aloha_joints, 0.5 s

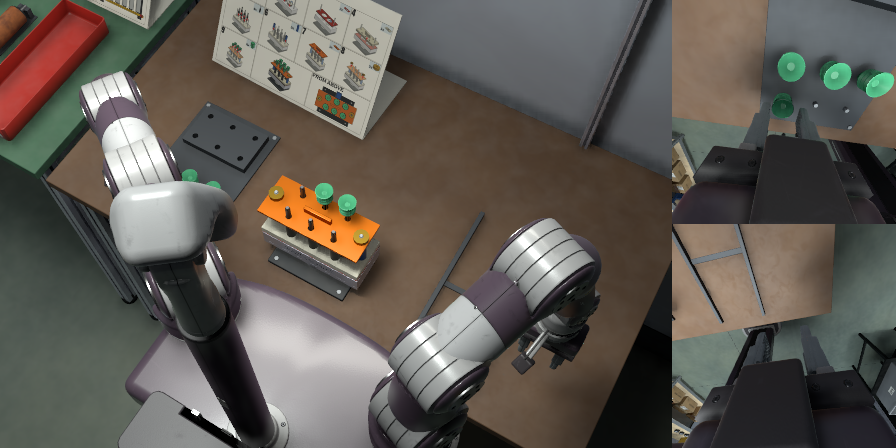R joints 23 7 40 115 -1 18 -22, 310 -295 245, -1 0 -100, 0 -100 0, 46. L joints 57 61 28 64 0 27 -56, 309 565 69, 0 -1 -100, 1 -100 1, 38. Torso joints 914. Base. Camera -228 -276 1573, 38 26 -89, 52 -85 -3
[0.988, 1.071, 0.491, 1.114, 0.000, 0.472, -0.981, 0.41, 0.402, 0.123, 0.703, 2.015, -0.019, 0.311, -0.388, 0.49, 0.914, 0.000, 0.000, 0.000]

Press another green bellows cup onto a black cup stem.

[0.990, 1.122, 0.484, 1.077, -0.002, 0.465, -0.983, 0.47, 0.401, 0.123, 0.703, 2.015, -0.019, 0.312, -0.388, 0.49, 0.914, 0.000, 0.000, 0.000]
